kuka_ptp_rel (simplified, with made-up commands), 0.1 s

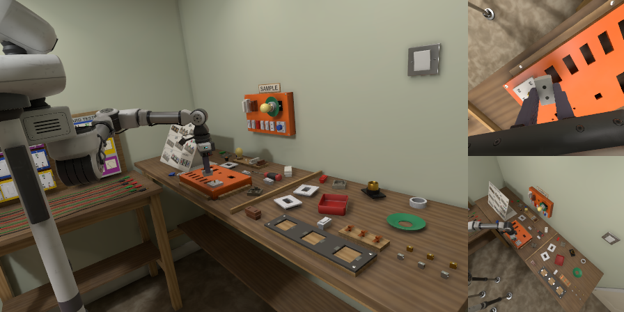R joints -65 104 92 108 77 84 -18, 708 90 108, 0 0 -100, 39 92 0, 25. Torso joints 646. Base. Camera 132 -922 465, 56 78 -26, 79 -60 -13

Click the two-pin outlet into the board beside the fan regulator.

PTP_REL {A1 0.17, A2 -0.27, A3 1.04, A4 -0.24, A5 0.53, A6 -0.73, A7 -3.97}
GRIP(12.8)
